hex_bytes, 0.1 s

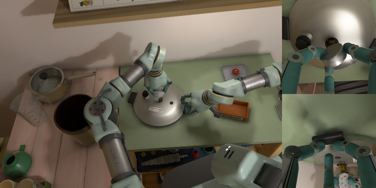R 108 922 574, -45 83 34, -85 -28 -45, 19, tips 0 -17 146, 15 8 146, -15 9 147. L -20 868 604, 0 100 0, 89 0 45, 30, tips 0 37 146, 15 -8 145, -14 -7 146. Base. Camera 962, -8 82 57, 99 10 0

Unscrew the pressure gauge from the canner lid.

800800800800800800C8B8008008008008008008008008007FA801800802802759E4B800800800800800800800800800800800800
